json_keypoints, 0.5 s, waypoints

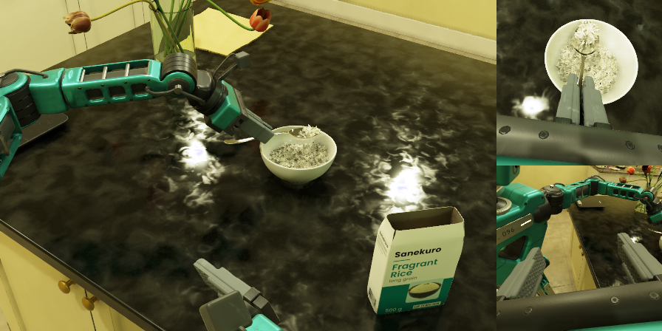R 339 -60 306, -48 85 -24, 80 53 28, 94. L 529 521 96, 74 4 -67, 4 -100 -1, 8. Camera 362 -390 716, 12 79 -60, 99 -15 0
{"right": {"points": [395.7, -161.4, 335.4, 293.0, -90.2, 290.3, 384.1, -29.7, 322.6]}, "left": {"points": [440.2, 516.5, 177.1, 529.4, 506.9, 96.2, 528.3, 534.6, 96.5]}}

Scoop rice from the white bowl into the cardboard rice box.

{"right": {"points": [395.7, -161.6, 335.3, 293.1, -90.4, 290.2, 384.2, -29.9, 322.5]}, "left": {"points": [420.3, 499.6, 182.6, 524.4, 490.2, 122.8, 524.3, 510.2, 122.9]}}
